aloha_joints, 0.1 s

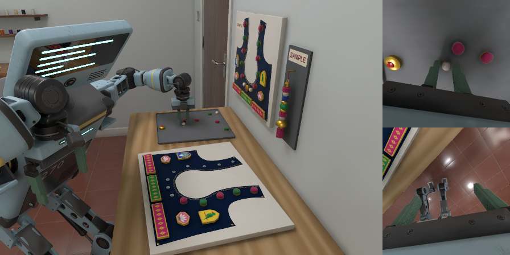R joints 151 51 -76 125 -55 107 -99, 357 -213 218, 0 0 -100, 0 -100 0, 110. L joints 120 109 -82 113 -87 92 -55, 317 580 27, 0 0 -100, 87 50 0, 28. Torso joints 274. Base. Camera 811 -576 590, -33 84 -43, 93 36 -1
[2.098, 1.895, -1.431, 1.978, -1.520, 1.614, -0.961, 0.25, 2.644, 0.897, -1.320, 2.181, -0.962, 1.875, -1.725, 1.00, 0.274, 0.000, 0.000, 0.000]

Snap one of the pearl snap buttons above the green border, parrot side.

[2.089, 1.897, -1.446, 1.981, -1.528, 1.589, -0.961, 0.25, 2.644, 0.897, -1.320, 2.180, -0.961, 1.875, -1.724, 1.00, 0.274, 0.000, 0.000, 0.000]
